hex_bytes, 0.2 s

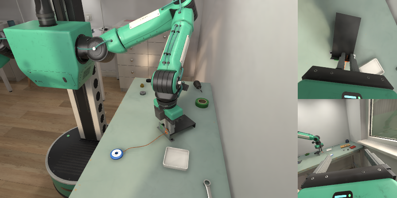R -632 263 484, 83 7 -56, -56 -2 -83, 110. L 73 485 541, 11 99 6, 52 -1 -85, 16. Camera 521, -1 54 84, 100 1 0

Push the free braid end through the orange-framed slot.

8008008008008008000007FE8028048068047FFE2C
